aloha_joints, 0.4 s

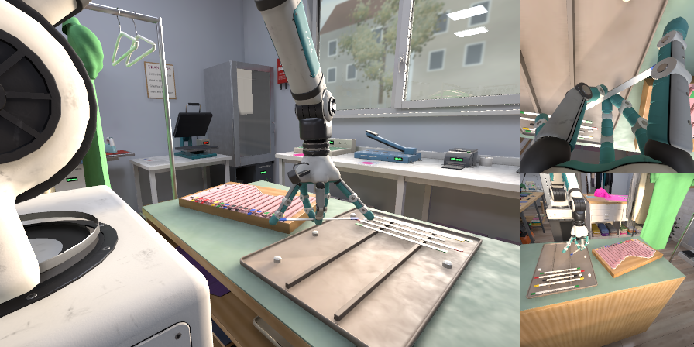R joints -15 31 106 -3 41 -30, 570 125 69, 3 -3 -100, 68 73 0, 9, tips 0 -13 147, 105 -34 136, 7 10 147, -8 10 147, -109 -35 133. Torso joints 706. Base. Camera 100 -234 299, 62 75 -21, 77 -64 -2
[-0.255, 0.547, 1.858, -0.056, 0.712, -0.526, 0.06, 0.000, -0.013, 0.147, 0.105, -0.034, 0.136, 0.007, 0.010, 0.147, -0.008, 0.010, 0.147, -0.109, -0.035, 0.133, 0.706, 0.000, 0.000, 0.000]

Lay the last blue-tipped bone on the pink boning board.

[-0.359, 0.493, 1.952, -0.047, 0.672, -0.735, 0.00, 0.000, -0.009, 0.146, 0.108, -0.035, 0.133, 0.006, 0.007, 0.146, -0.006, 0.007, 0.145, -0.109, -0.035, 0.133, 0.706, 0.000, 0.000, 0.000]
